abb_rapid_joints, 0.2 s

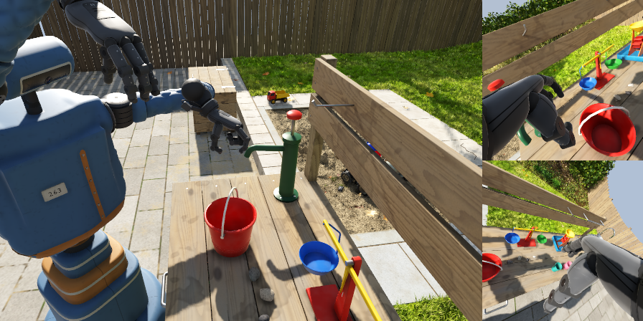R joints 147 -15 -75 18 -98 105 -147, 536 13 1388, 0 0 -100, 100 0 0, 96, tips 17 -13 122, 29 106 123, 6 107 125, -18 107 121. L joints 87 72 -53 128 61 -89 81, 518 334 1082, 25 -20 -95, -88 -46 -14, 35, tips 17 -11 112, 27 -81 113, 6 -44 75, -13 -40 67. Torso joints 292. Camera 1017 -299 1568, -49 68 -54, 81 59 0
T_ROB_R: MoveAbsJ [147.4,-15.0,-75.0,17.5,-97.6,104.8,-147.0], vmax, fine, tool0;
T_ROB_R: g_MoveTo 96.0;
T_ROB_R: Set_thumb [16.8,-12.7,121.9];
T_ROB_R: Set_index [29.1,105.9,123.5];
T_ROB_R: Set_middle [5.6,107.0,124.6];
T_ROB_R: Set_ring [-18.0,106.8,121.1];
T_ROB_L: MoveAbsJ [86.8,72.2,-53.4,127.6,61.0,-88.8,80.8], vmax, fine, tool0;
T_ROB_L: g_MoveTo 34.7;
T_ROB_L: Set_thumb [17.4,-11.4,111.9];
T_ROB_L: Set_index [27.0,-81.1,112.6];
T_ROB_L: Set_middle [5.6,-44.1,75.0];
T_ROB_L: Set_ring [-13.1,-40.3,67.1];
Set_torso [292.4];

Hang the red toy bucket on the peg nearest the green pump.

T_ROB_R: MoveAbsJ [147.7,-16.1,-75.1,15.3,-97.7,104.7,-148.1], vmax, fine, tool0;
T_ROB_L: MoveAbsJ [90.5,70.3,-57.5,129.5,58.3,-88.1,83.6], vmax, fine, tool0;
T_ROB_L: g_MoveTo 35.3;
T_ROB_L: Set_thumb [17.3,-11.0,112.4];
T_ROB_L: Set_index [27.1,-80.9,112.9];
T_ROB_L: Set_middle [5.6,-44.1,74.9];
T_ROB_L: Set_ring [-12.9,-40.3,67.0];
